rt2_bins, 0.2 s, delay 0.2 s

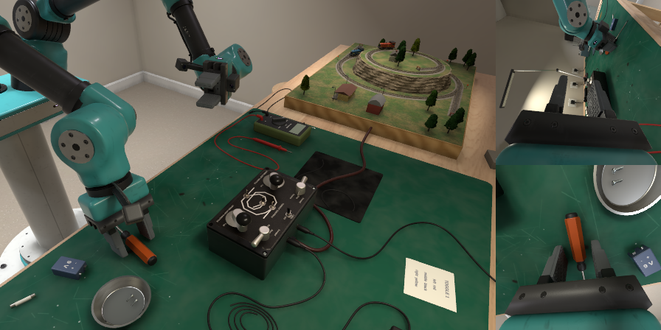R 852 -245 17, 29 -6 -96, -22 -98 0, 42. L 801 52 160, 23 -97 0, 0 0 -100, 36. Camera 1196 -489 465, -37 71 -60, 87 49 4

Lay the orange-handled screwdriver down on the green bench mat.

0 122 130 147 128 128 128 140 128 128 128 128 128 128 157
